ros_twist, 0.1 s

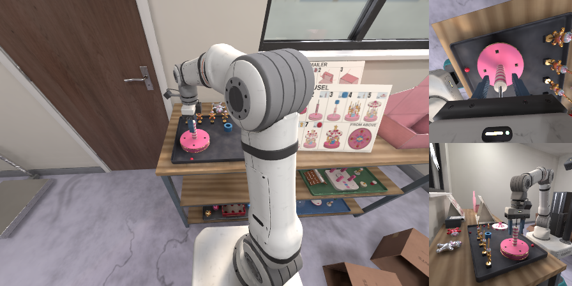R 525 225 112, 0 -1 -100, 99 -12 0, 50. Base. Camera 5 147 518, 71 -3 -71, -4 -100 0

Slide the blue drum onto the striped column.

twist: {linear: {x: 0.000, y: -0.005, z: 0.146}, angular: {x: 0.00, y: 0.00, z: 0.00}}
gripper: {position: 0.058}
cmd_vel: {linear: {x: 0.000, y: 0.000}, angular: {z: 0.00}}
